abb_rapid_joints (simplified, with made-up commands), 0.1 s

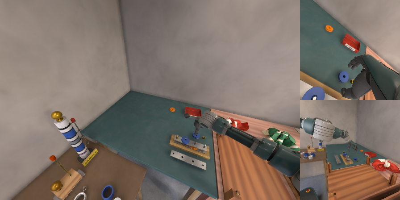R joints 59 63 -71 98 41 -66 68, 591 -331 892, 0 0 -100, 91 -42 0, 63, tips 15 8 124, 24 86 125, 6 86 125, -10 40 65, -22 39 58. Torso joints 714. Base. Camera 142 -7 1453, 82 -1 -57, -2 -100 0
MoveAbsJ [59.4,62.6,-71.1,97.7,41.2,-66.0,67.9], v10, fine, tool0;
g_MoveTo 63.3;
Set_thumb [14.6,7.8,124.1];
Set_index [23.8,85.7,125.4];
Set_middle [6.4,86.4,125.2];
Set_ring [-9.7,40.3,65.4];
Set_little [-21.6,39.1,57.6];
Set_torso [713.6];
Set_base [0.0,0.0,0.0];

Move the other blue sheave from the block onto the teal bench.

MoveAbsJ [59.3,61.9,-73.1,105.5,38.0,-71.3,75.1], v400, fine, tool0;
g_MoveTo 63.5;
Set_thumb [14.7,8.1,124.1];
Set_index [23.7,85.8,125.4];
Set_middle [6.3,85.9,125.2];
Set_ring [-9.8,40.6,65.4];
Set_little [-21.6,39.1,59.3];
Set_base [-0.1,0.0,0.0];
